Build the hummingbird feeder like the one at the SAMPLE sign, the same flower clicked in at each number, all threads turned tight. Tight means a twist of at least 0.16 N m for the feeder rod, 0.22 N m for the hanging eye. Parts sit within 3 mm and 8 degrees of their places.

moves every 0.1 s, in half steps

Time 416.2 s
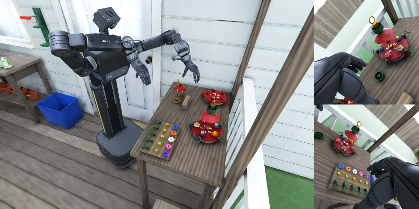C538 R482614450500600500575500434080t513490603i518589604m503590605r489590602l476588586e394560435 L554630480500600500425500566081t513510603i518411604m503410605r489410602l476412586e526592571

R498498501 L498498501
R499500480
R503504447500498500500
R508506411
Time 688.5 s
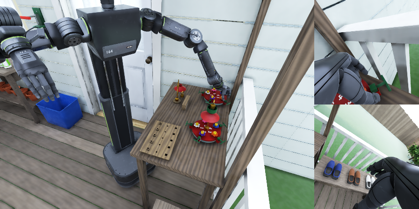C538 R420566353500600500574501432080t513490603i518589604m503590605r489590602l476588586e342555398 L626674488521595478417505444029t513489605i512432605m505463562r492466556l482467550e557578517

Lt500506500i502493501m500499511
Lt500514500i504488501m499487530
Lt500518499i505483499m500461539
Lt500515498i505487498m501451528
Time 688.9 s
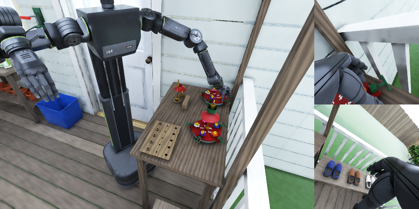C538 R420566353500600500574500432080t513490603i518589604m503590605r489590602l476588586e342555398 L626674488521595478417505444065t512505605i517416606m504439601r492466556l482467550e557578517

Li504492498m501467511
Lm501481501
hold
hold
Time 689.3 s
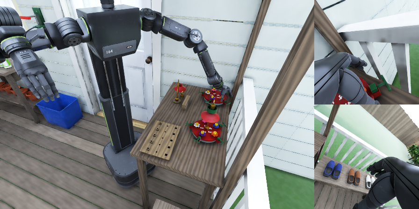C538 R420566353500600500574500432080t513490603i518589604m503590605r489590602l476588586e342555398 L626674488521595478417505444081t512510603i520411604m505411605r492466556l482467550e557578517

hold
L475480491500510504500t500493502i500502501m500502500
L448462479500522509500t500487501i500508501m500508500
L414450466502534514500t500485501i500512501m500512500
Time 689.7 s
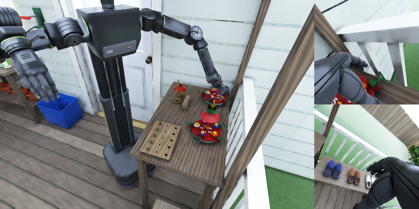C538 R420567353500600500574501432080t513490603i518589604m503590605r489590602l476588586e342555398 L620670485516596476413503451071t512501605i520417606m505416605r492466556l482467550e558575521

L393448459502544517500t500489500i500512500m500512500
L380450453504548518500t500489500i500510500m500512500
L376450448508550515500t500494500i500511500m500512500e497456544
L375452446510552512500t500493500i500511500m500511500e498466530
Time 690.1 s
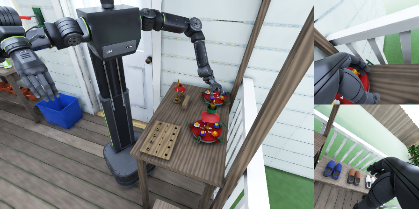C538 R420566353500600500574500432080t513490603i518589604m503590605r489590602l476588586e342555398 L599661476501598478403496478045t512489605i520432606m505432605r492466556l482467550e558566532

L375454446511552508500t500495500i500504500m500505500e498474521
L372454447511552506500i500504500m500504500e498480517
L372454447512552504500t501500500m500501500
L371454448512552504500t501495499i500505499m500504499r500500498l500500499
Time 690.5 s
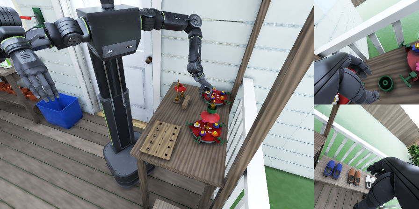C538 R420567353500600500574501432080t513490603i518589604m503590605r489590602l476588586e342555398 L576653467493599487401494509036t513485605i520437606m505437605r492466556l482467550e558562535

L372456447512552502500t500499500i500502500m500501500r500500499l501500500
L370456446511552497500i500499500l501500500
L370456446510552494500l500500501
L371456448508552489500e513512446
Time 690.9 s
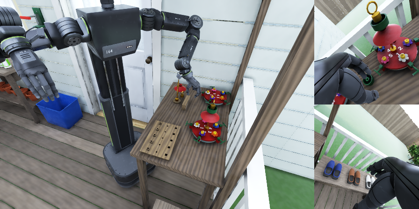C538 R420567353500600500574500432080t513490603i518589604m503590605r489590602l476588586e342555398 L553645457493600496408495539034t513484605i520437605m505438605r492466555l482467550e559562531

L375460450507548488500e515514433
L393466458504542488500e511514431
L417474468503532490500
L450484483501520494500
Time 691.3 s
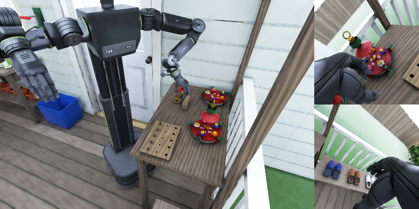C538 R420567353500600500574500432080t513490603i518589604m503590605r489590602l476588586e342555398 L535639450500600500420500560034t513484605i520437605m505438605r492466555l482467550e561565520

hold
hold
hold
hold
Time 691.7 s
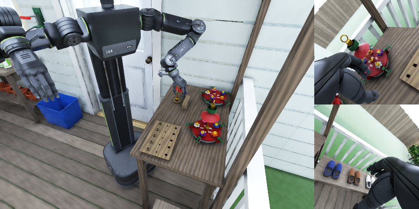C538 R420567353500600500574500432080t513490603i518589604m503590605r489590602l476588586e342555398 L534639450500600500422500562034t513484605i520437605m505438605r492466555l482467550e561566518

hold
hold
L499498502 B500500503
B501498512
B503496524
